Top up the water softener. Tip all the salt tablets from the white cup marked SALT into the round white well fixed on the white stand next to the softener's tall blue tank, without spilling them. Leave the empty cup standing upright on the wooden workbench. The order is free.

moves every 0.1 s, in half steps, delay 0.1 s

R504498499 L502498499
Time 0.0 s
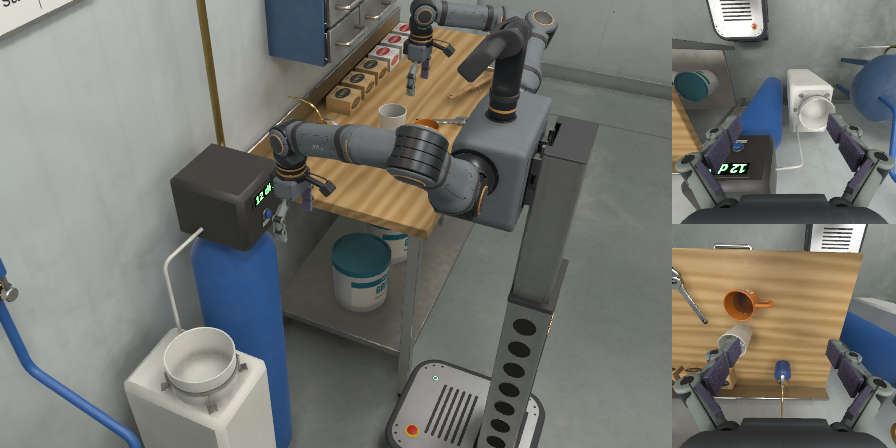C539 R556735695500600500457500410106e636691691 L472735536500600500456500410106e530655484

R503500503498504501500
R501504510496508501500
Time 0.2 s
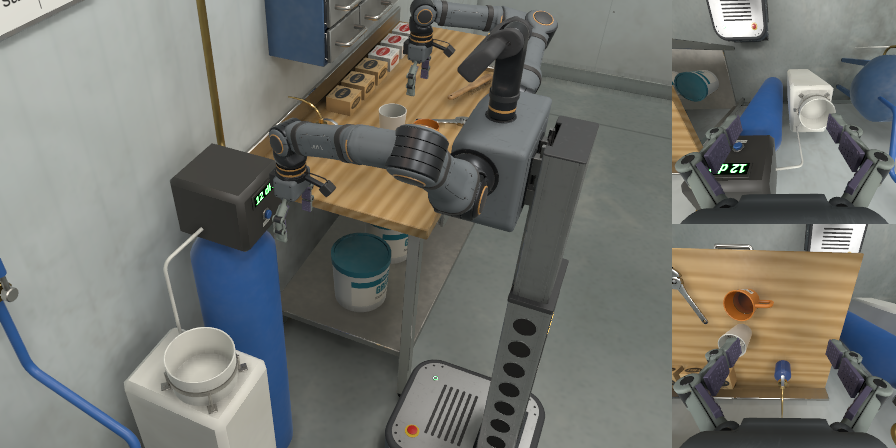C539 R556735695500600500456500410106e636691691 L472735536500600500456500410106e530655484

R499514523493518501500
R496522538489530502500
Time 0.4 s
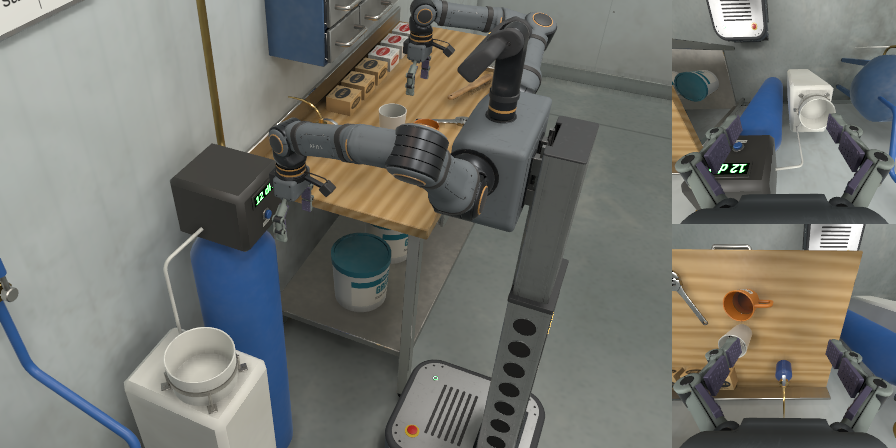C539 R555735696500600499454498411106e636692691 L472735536500600500456500410106e530655484

R495532555483546505500e485570519
R494540569477560504500e485582516
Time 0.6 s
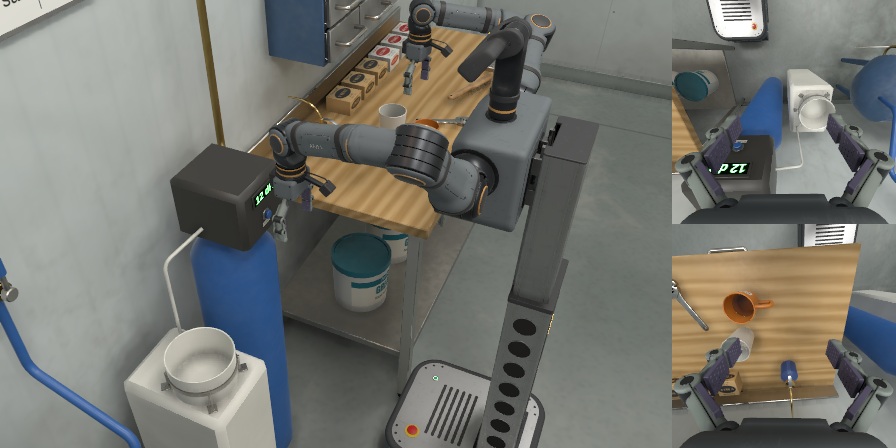C539 R555737699499600495446495416106e635694692 L472735536500600500456500410106e530655484

R496546578474568504500e485570513
R499546581476570503500e485574508
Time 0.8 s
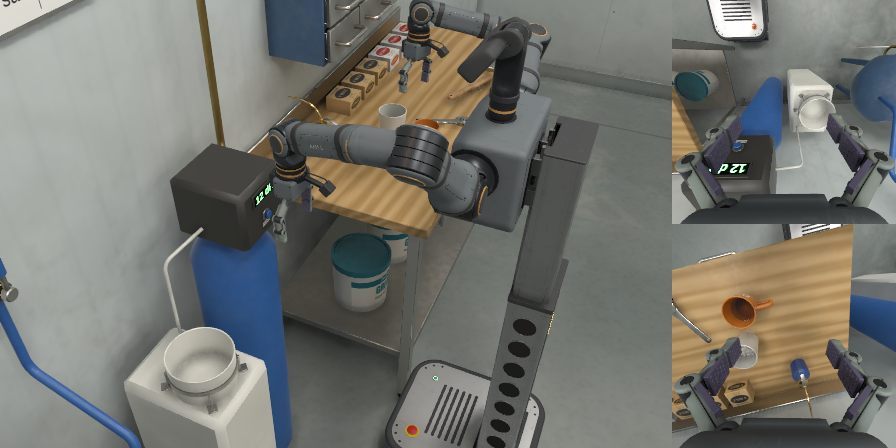C539 R554741705496599488433488427106e634701694 L471735536500600500456500410106e530655484

R499544578479568503500e477588507 L503500497
R498542574479568503500
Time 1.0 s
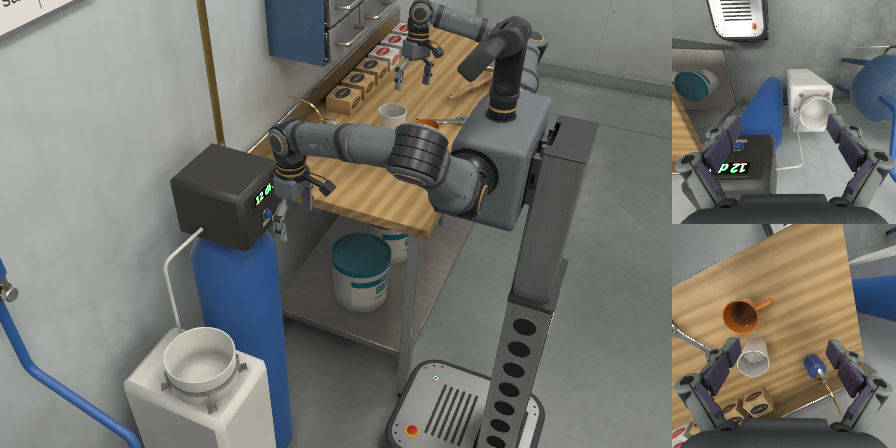C539 R554745712492598482419483443106e633706694 L472735536500600500456500410106e530655484

R498540571480568502500
R498540571479568500500
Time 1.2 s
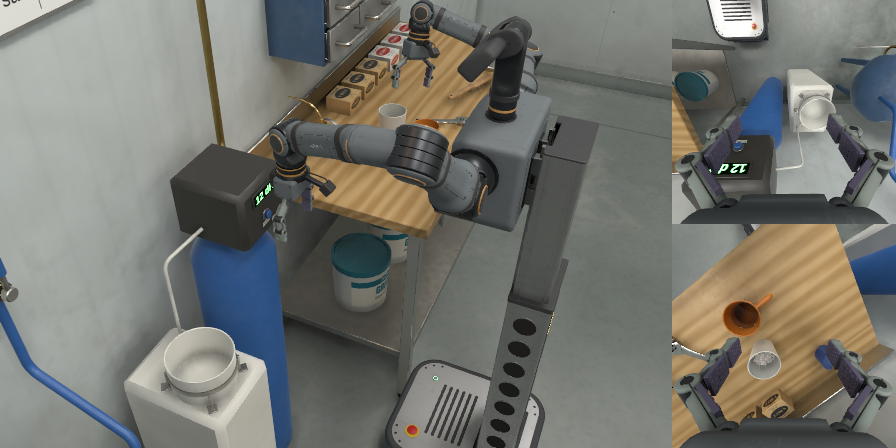C539 R553748719487596477410479461106e630714695 L472735536500600500456500410106e530655484

R498538571479566500500
R498538571477566501500
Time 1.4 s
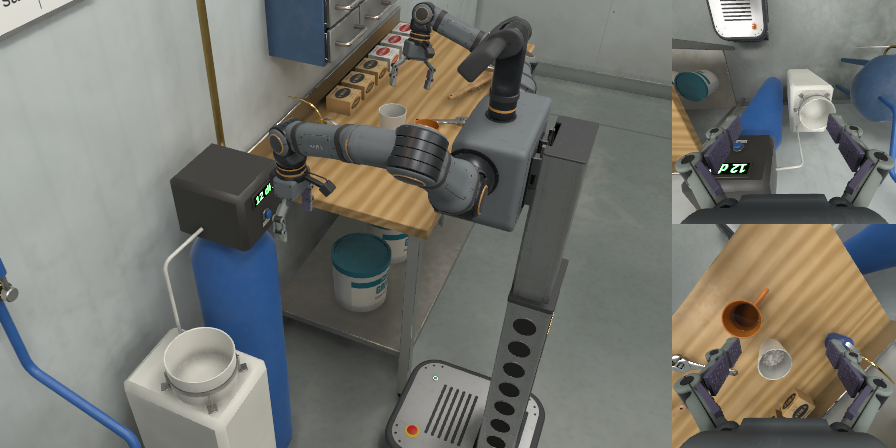C539 R553752725482595474405477481106e628720695 L472735536500600500456500410106e530655484

R497538572477566501500
R495536571477566501500
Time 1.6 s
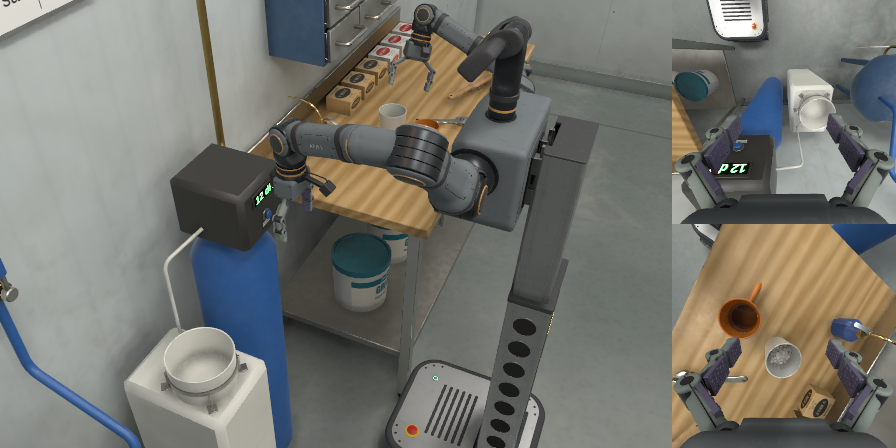C539 R553755731477593471403476501106e625725695 L472735536500600500456500410106e530655484

R494538569476566500500
R494540566476566500500
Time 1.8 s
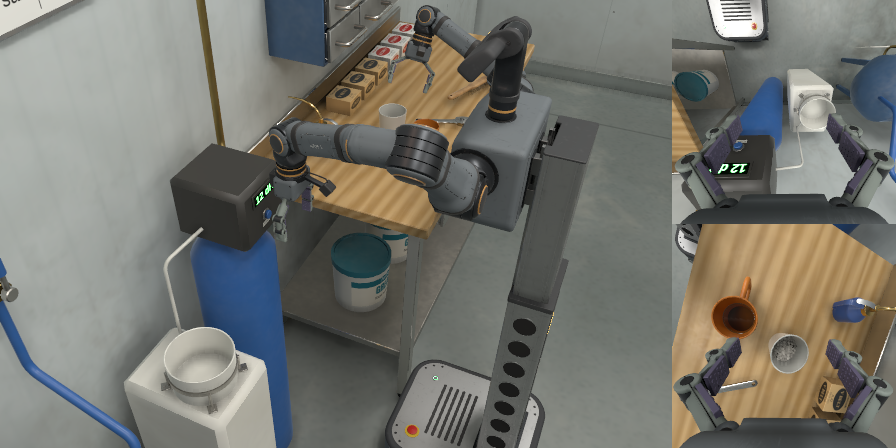C539 R552758737471590469405476521106e621728695 L472735536500600500456500410106e530655484

R494544563475566498500
R497548561473564497500
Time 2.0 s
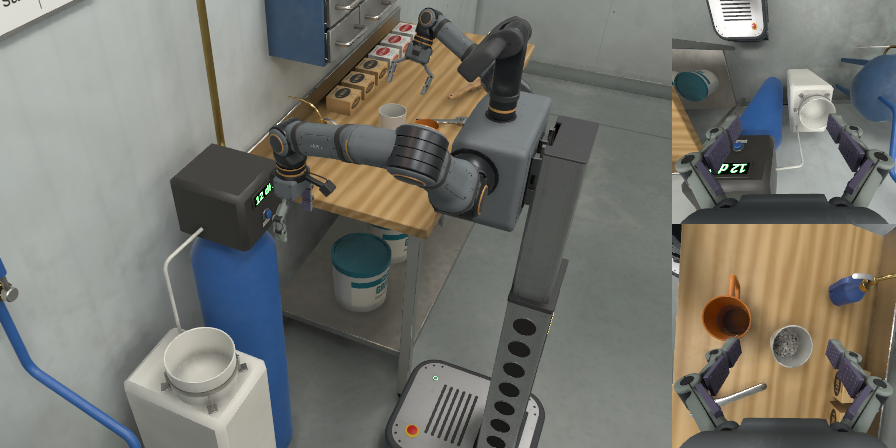C539 R552762743465588468411479540106e617731695 L472735536500600500456500410106e530655484

R498552555472560495500
R498554547473556494500
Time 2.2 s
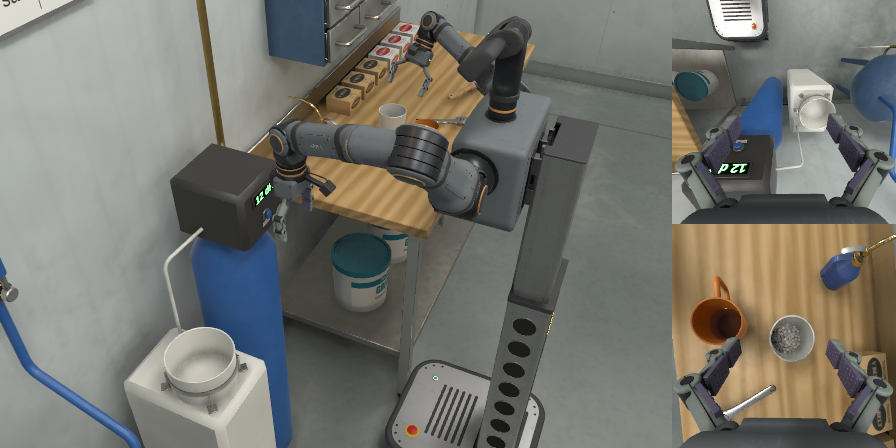C539 R552766748460585467420484557106e613732695 L472735536500600500456500410106e530655484

R499552535478550493500
R501546526481542493500
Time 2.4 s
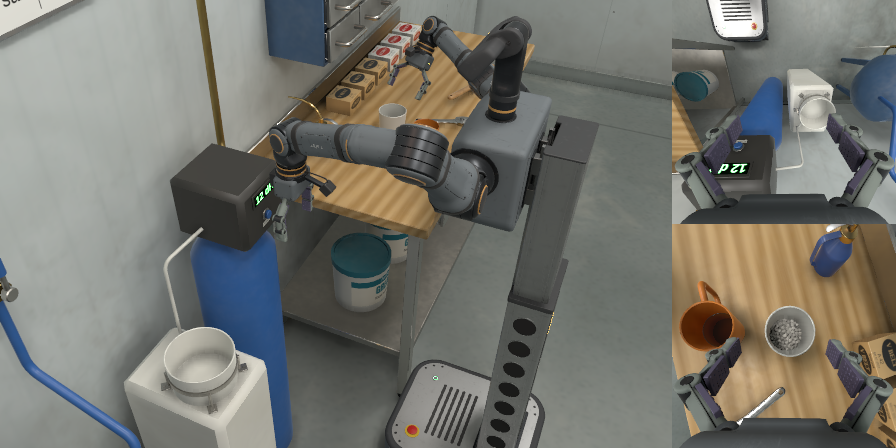C539 R551771752456583467429491570106e607732695 L472735536500600500456500410106e530655484

R505536517486530493500
R505524509490520495500
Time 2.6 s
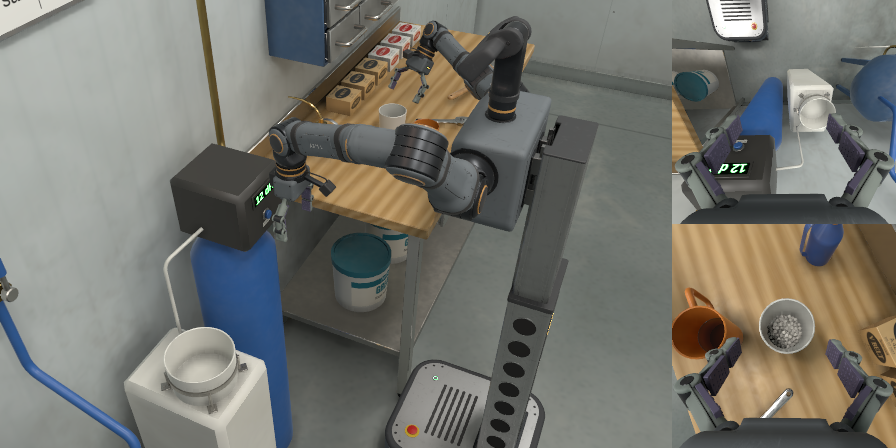C539 R551775754453582467438497578106e604732695 L472735536500600500456500410106e530655484

R503514503496512495500
hold
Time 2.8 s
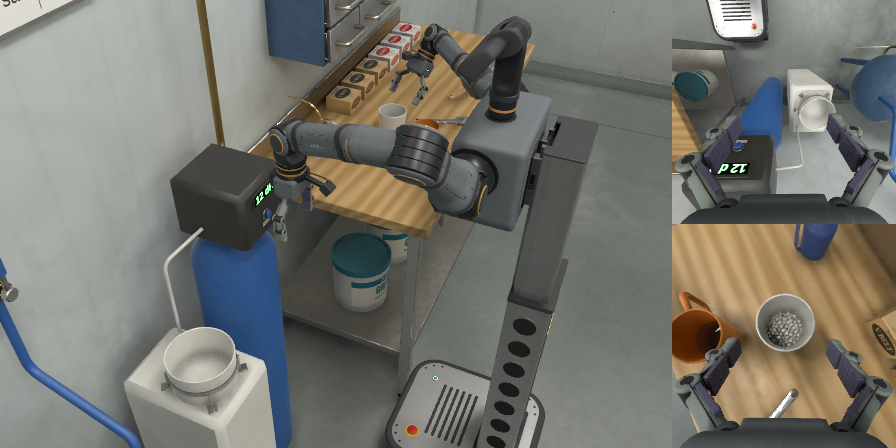C539 R552777755453582467442500582106e602731696 L472735536500600500456500410106e530655484

hold
hold
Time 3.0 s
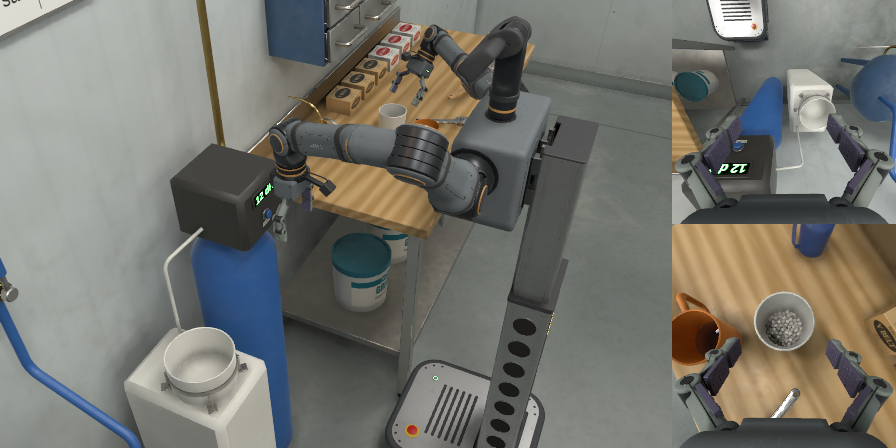C539 R552778755453582468444500583106e602731695 L472735536500600500456500410106e530655484

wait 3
R503494495
hold
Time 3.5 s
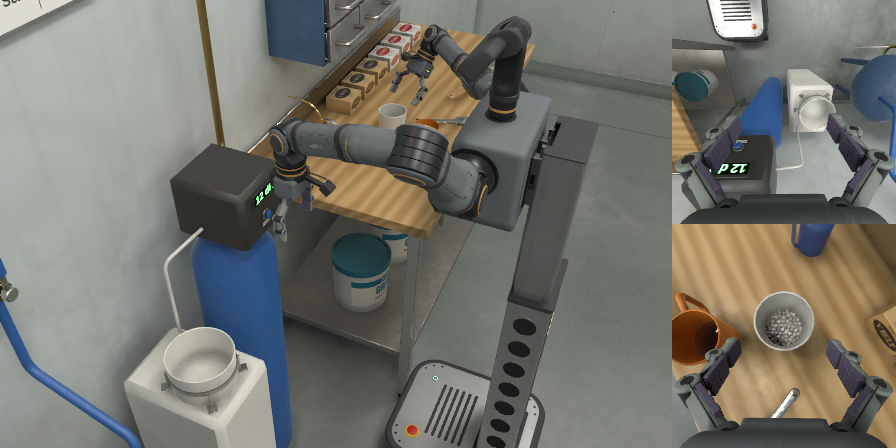C539 R552778755453582468444500583106e602731695 L472735536500600500456500410106e530655484

R505494493
hold
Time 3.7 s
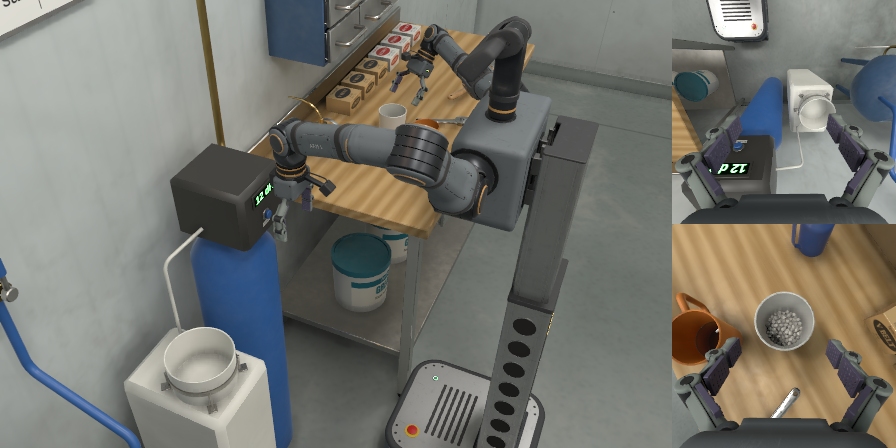C539 R552778755453582468444500583106e603731695 L472735536500600500456500410106e530655484

hold
hold
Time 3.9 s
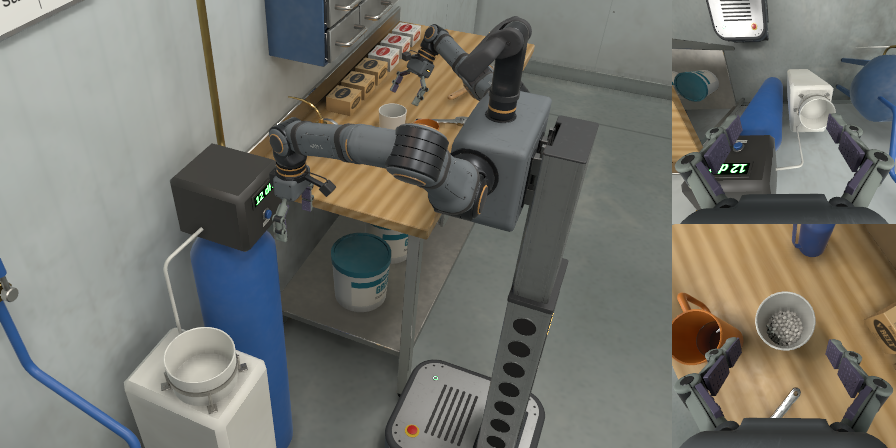C539 R552777755453582468444500583106e603732695 L472735536500600500456500410106e530655484

R498504494
R492512491
R484526485
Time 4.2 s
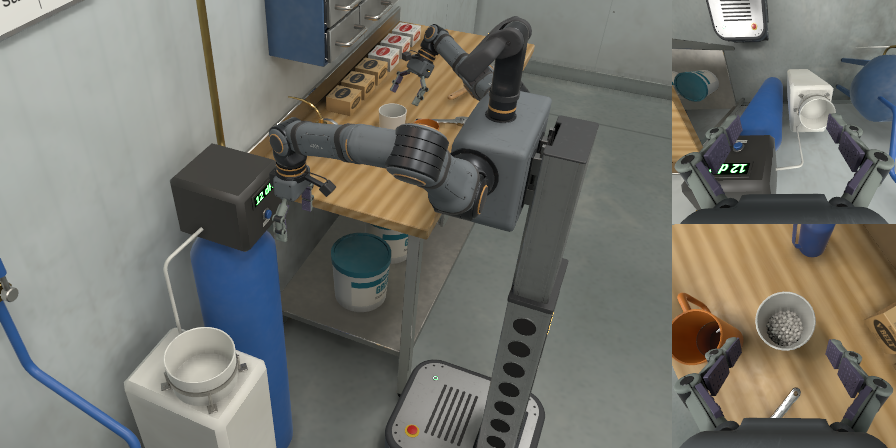C539 R552778755453582468444500583106e603732695 L472735536500600500456500410106e530655484

R477540480
R469554477
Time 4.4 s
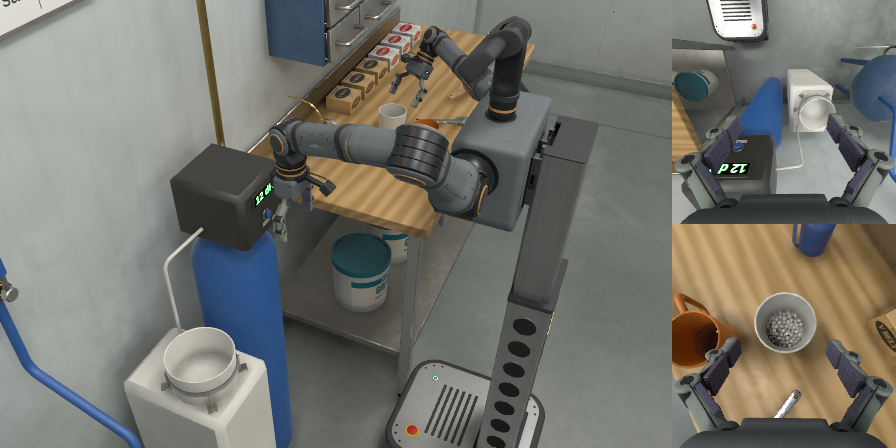C539 R551779754453582468444500583106e603733695 L472735536500600500456500410106e530655484

R463562473
R463560473
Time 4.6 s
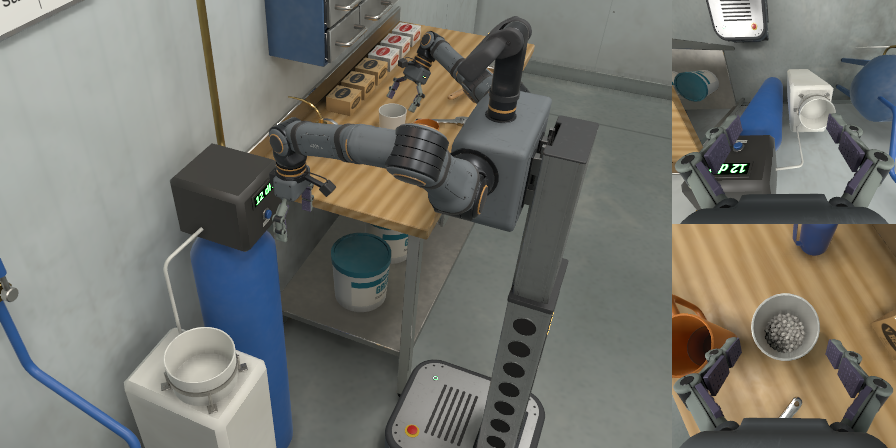C539 R548784752453582468444501583106e603735694 L472735536500600500456500410106e530655484

R470552475
R479538482
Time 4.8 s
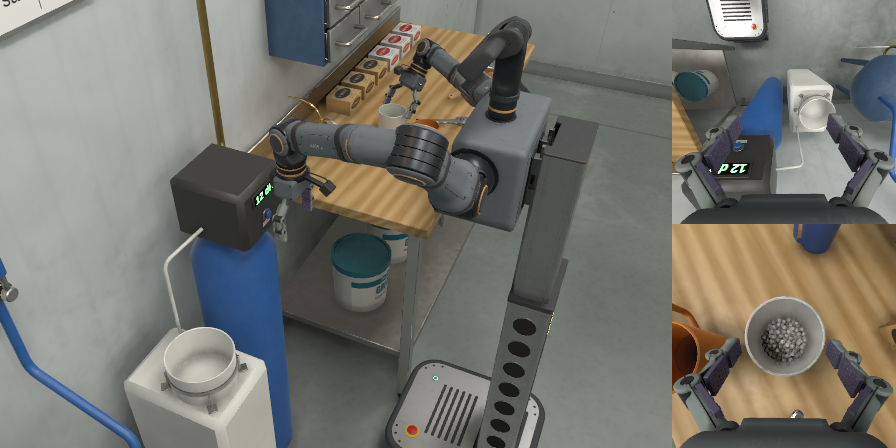C539 R545789750453582467444501583106e601738693 L472735536500600500456500410106e530655484

R485524486
R492514491
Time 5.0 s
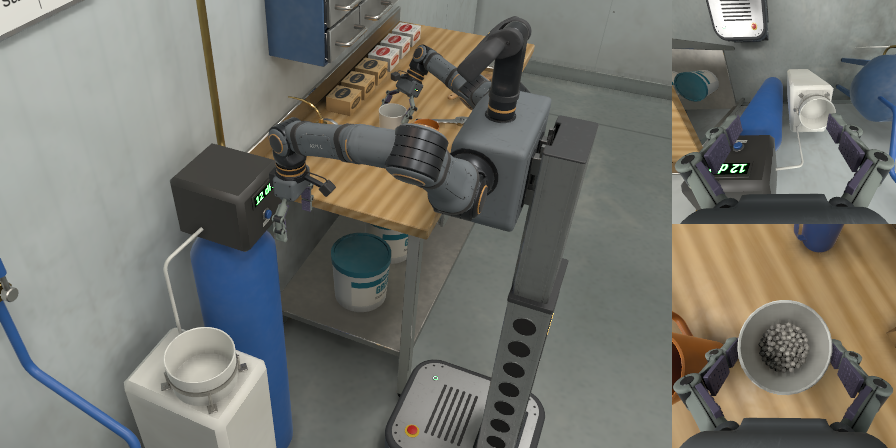C539 R543793749453582468444500583106e600739692 L472735536500600500456500410106e530655484

hold
R499502496
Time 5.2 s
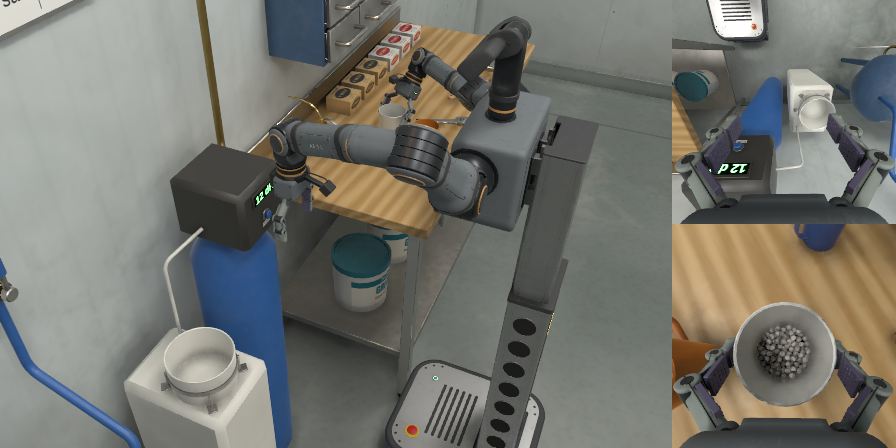C539 R542795748453582468444500583106e600740692 L472735536500600500456500410106e530655484

hold
R502498496501500502471
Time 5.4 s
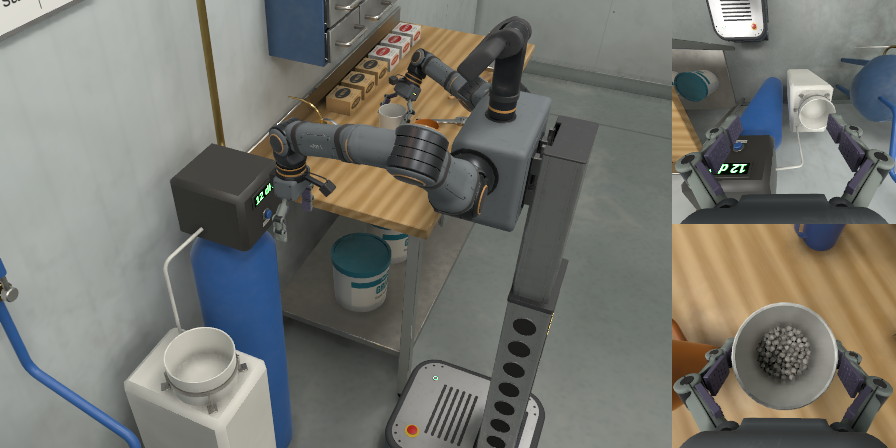C539 R541795748453582468444500583106e599740692 L472735536500600500456500410106e530655484

hold
hold
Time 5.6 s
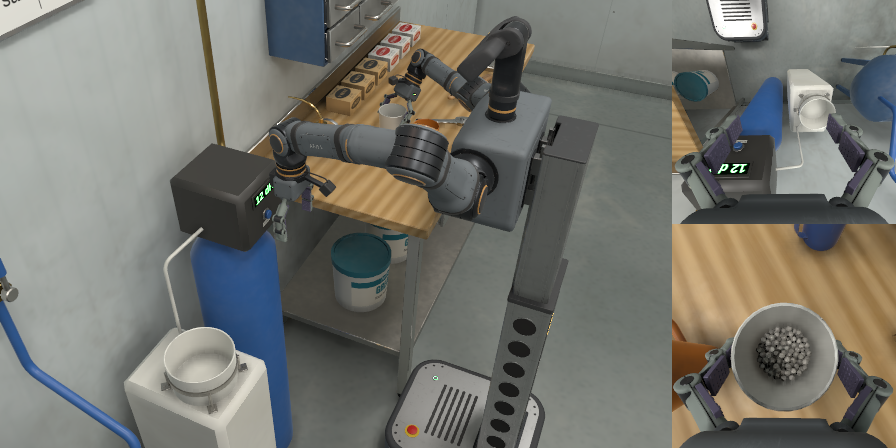C539 R541796748453582468444500583106e600740692 L472735536500600500456500410106e530655484

hold
hold
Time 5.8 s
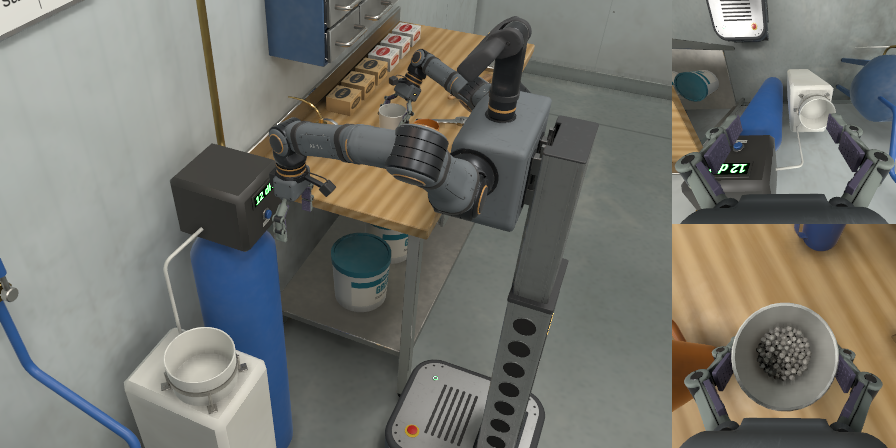C539 R541796748453582468444500583093e600741691 L472735536500600500456500410106e530655484

hold
hold
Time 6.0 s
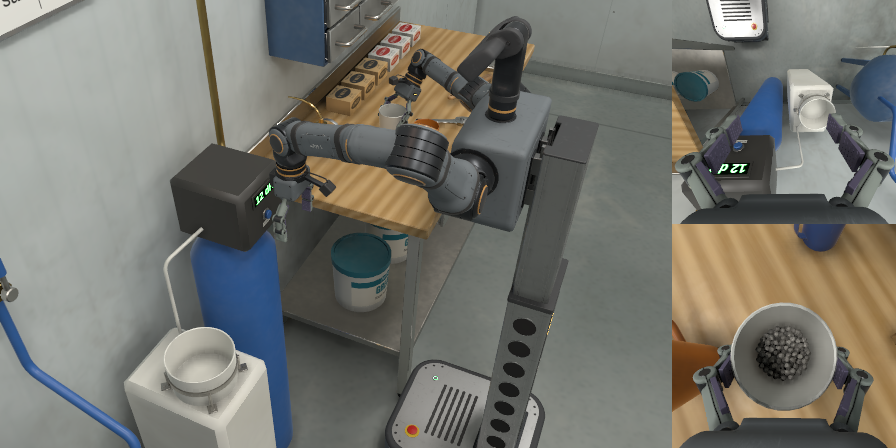C539 R541795748452582468444499583090e600741691 L472735536500600500456500410106e530655484

hold
R502490496 L506504498503498497500
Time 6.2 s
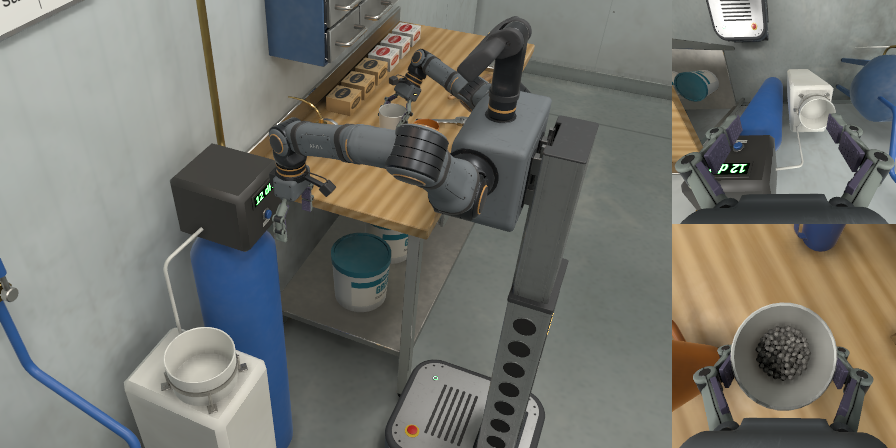C539 R541795748452582468444499583090e600741691 L472735536500600500456500410106e530655484

R500478494 L507510499506494495500
R494460487 L511524501511490491500
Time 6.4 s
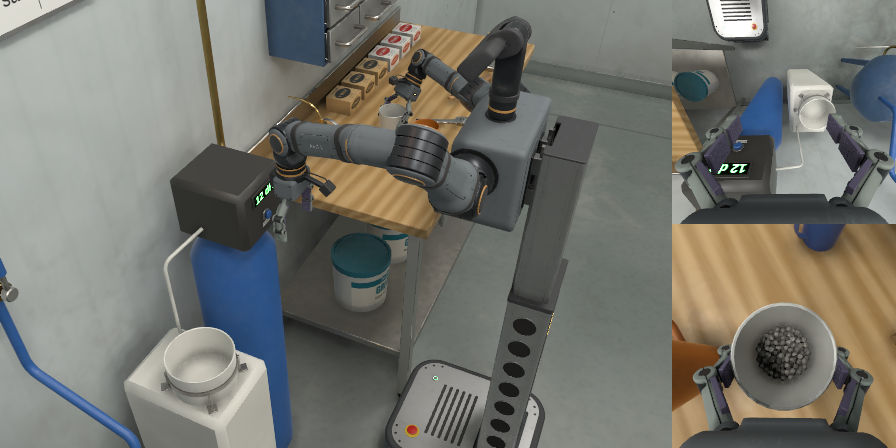C539 R541795748452582468444499583090e600741691 L472735536500600500457500410106e530655484

R486442478500498500500 L517536504518484487500
R472428458500494500500 L522552507523478480500
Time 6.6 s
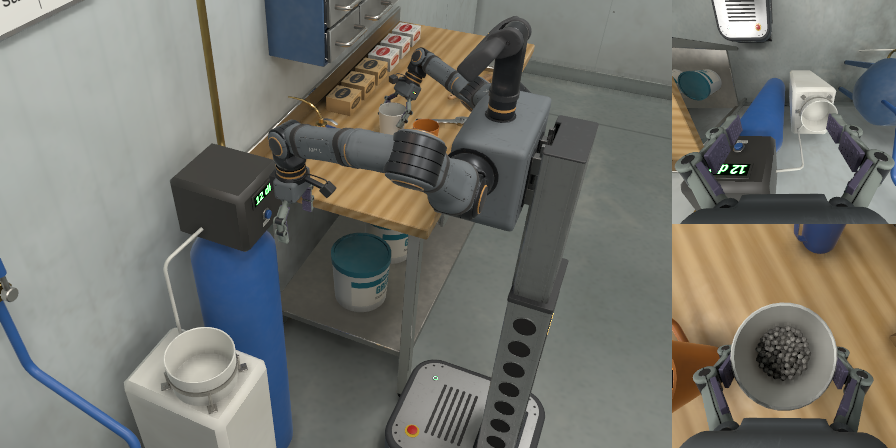C539 R541793748453582468444500583090e602741692 L472737537502600502459503409106e529657482

R456422438498492501500 L527566513529472475500
R441424414498492501500 L530576519532468470500
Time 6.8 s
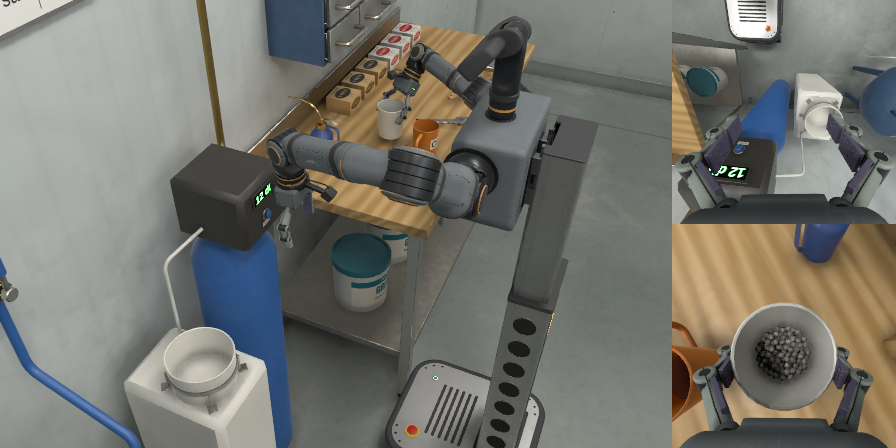C539 R539788746453582468443500582090e604741691 L474740538507599509464510407106e526664476

R432432398498492501500 L531582526533466465500
R428444388498492501500 L531580529531468465500
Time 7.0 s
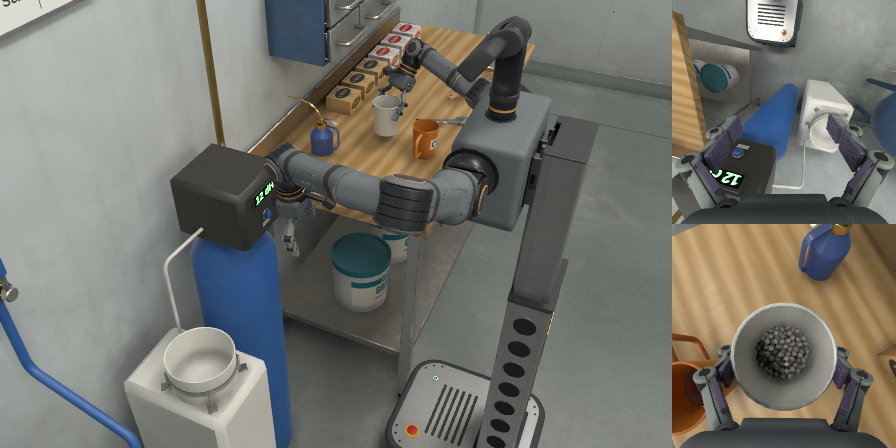C539 R535782740454582467441500581090e606742691 L476747539514597518474521406106e523676470

R428454385e499520490 L530578532528468465500e488676468
R427466380498494501500e484536479 L527578537528468465500e498706483
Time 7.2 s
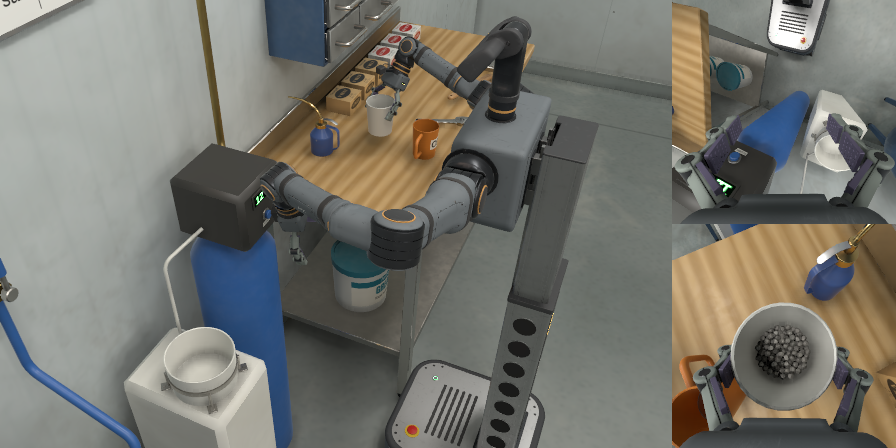C539 R528777731455582466440500580091e608744690 L478754542522593529486533407106e521690466

R425472375 L527580546528466465500
R422478366498496501500 L525584553528466462500
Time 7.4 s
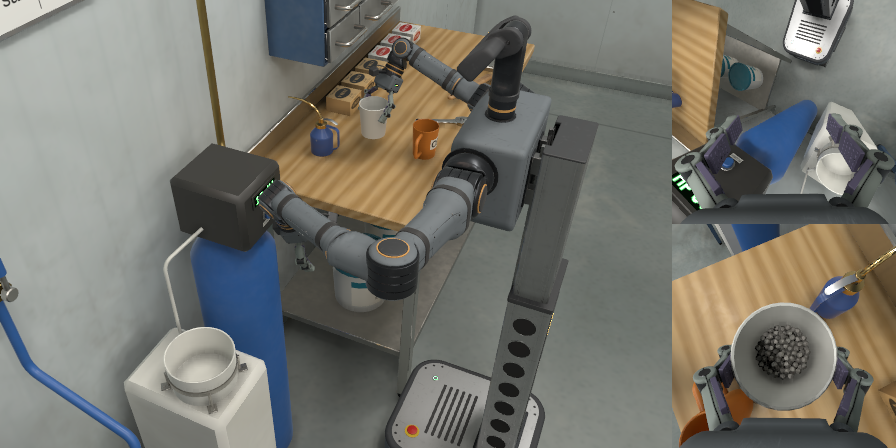C539 R522774721455582465439500579091e607746689 L480760545528588539498541409106e520706463

R423482360 L524584558524466460500
R426490358 L523584565524466458500
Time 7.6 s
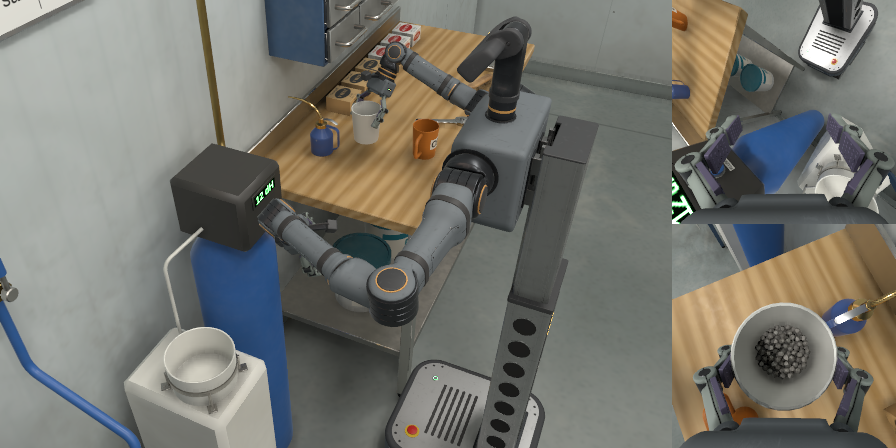C539 R516773710456583465438500578091e605750686 L482767549532581549512548413106e521722464

R427496356498498501500 L522584571521464457500
R433504357 L520584578520464456500
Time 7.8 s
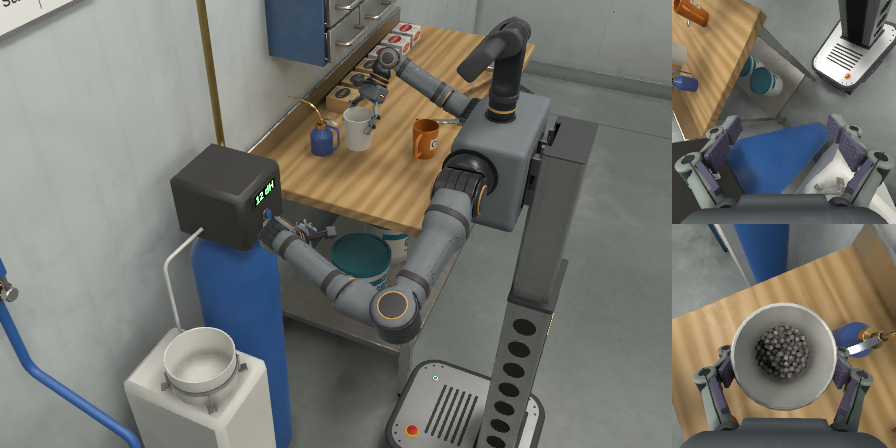C539 R509772699456583465437500578091e600755682 L484775555537573558527551418106e524739468

R436510357498496501500 L520584584519464454500
R444520357498496501500 L520584589517466453500
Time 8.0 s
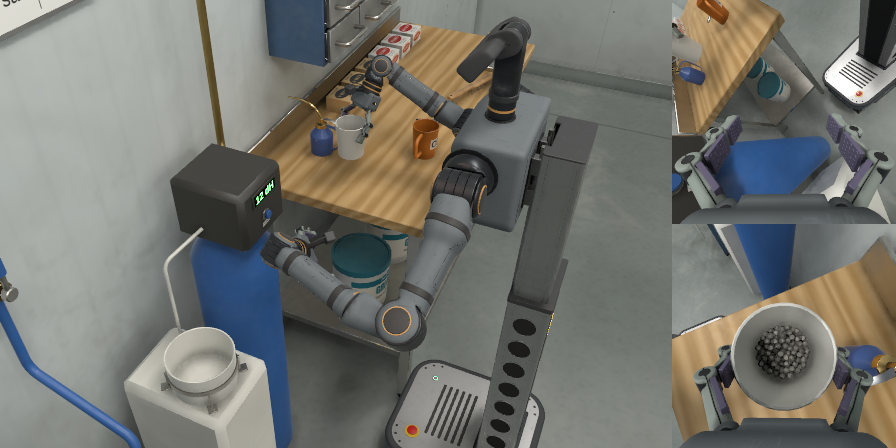C539 R503772687456582464437500578091e594761676 L485782561539564566542551425106e528752475

R448526359498494501500 L521582593514468453500
R457538360498492501500 L520582599513470451500
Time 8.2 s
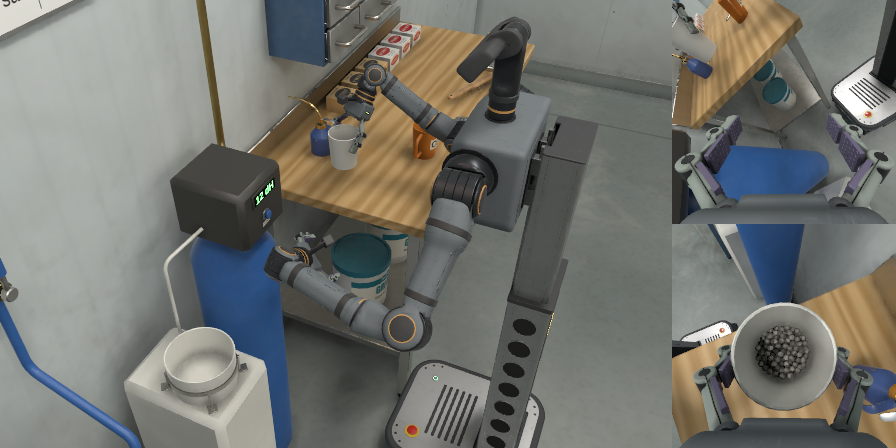C539 R498774675456582464436500577090e588767667 L486789568541555573556549433106e533763484

R463546360498490501500 L523580605510470451500
R476562364498484501500 L522580611509472450500
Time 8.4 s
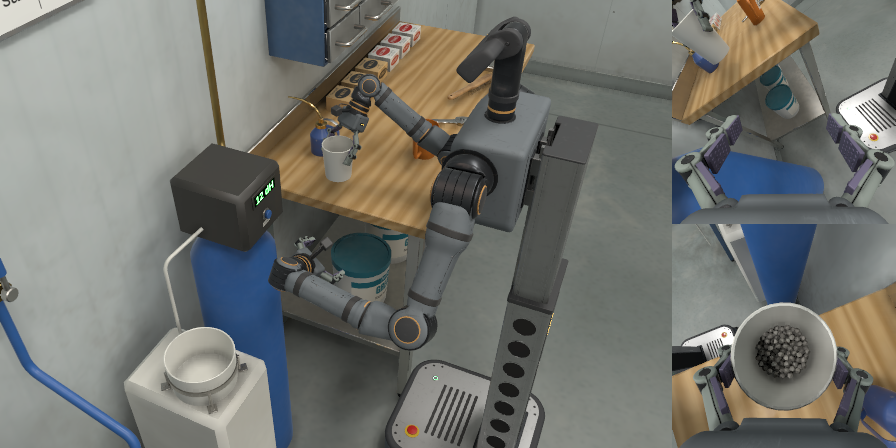C539 R493777664457582463435500576090e582772656 L488796576541546579568542440106e537772494

R487576370500478500500 L524580615508474451500
R508592384500470500500 L524576615504476454500
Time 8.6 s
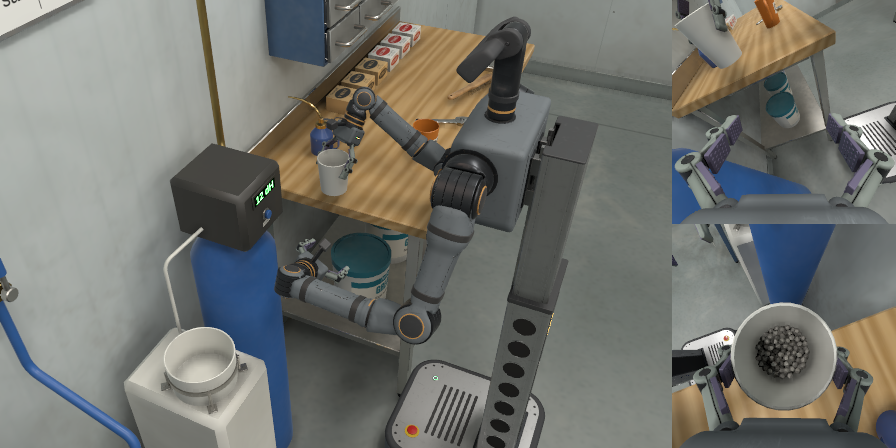C539 R490782652458582461432500574090e579775644 L490803585541537583578533447106e541777504

R522604401500464500500 L524574612501476456500
R539608426499458498500 L520564599500480463500
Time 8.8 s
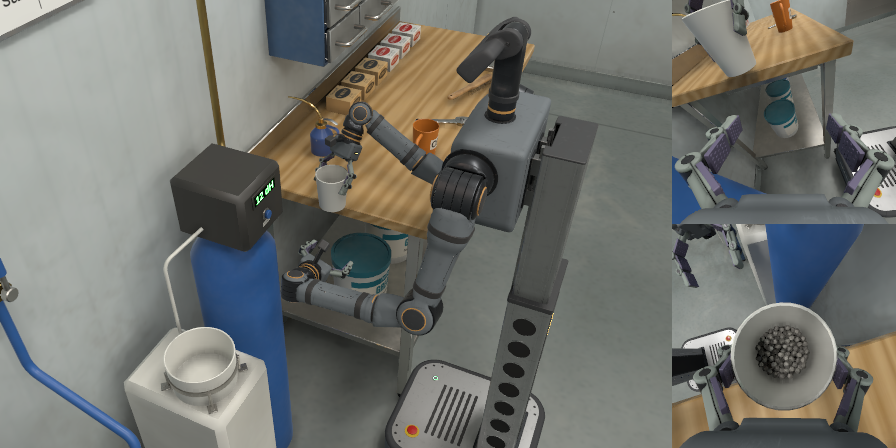C539 R490790642461582458427500568090e578777633 L491810595540529587586522453106e543780514

R550606448497454500500 L517556583499482469500
R550592466500456500500 L512540562497488479500
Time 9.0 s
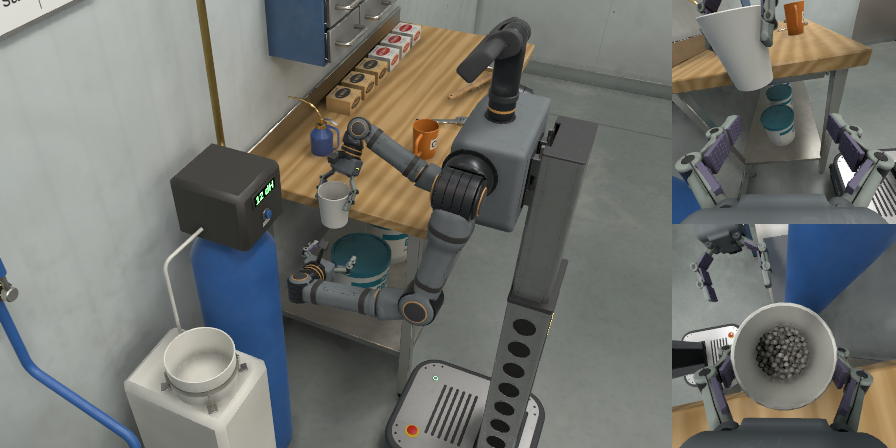C539 R492799634466582454419500559090e581779626 L493816604538524589590511459106e544782522

R544574477500462500500 L509528540497490484500
R530550479500472500500 L503516521
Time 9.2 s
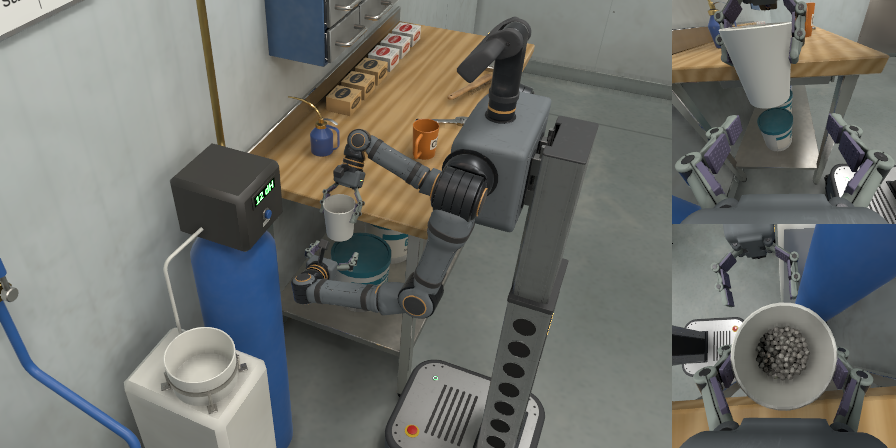C539 R497808631473582450412500548090e583780625 L495820610536521591592504462106e545782527

R516528478500482500500
R507512481
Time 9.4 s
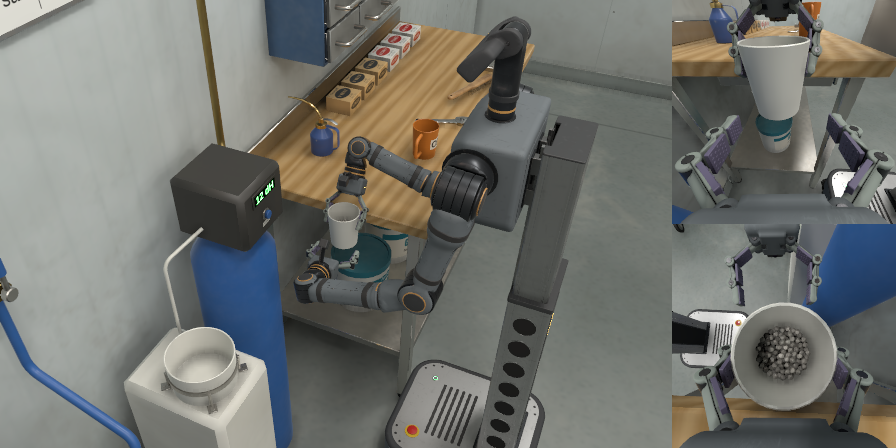C539 R499813629478582447408500539090e585780624 L495822613535520591593500464106e545782529

hold
hold
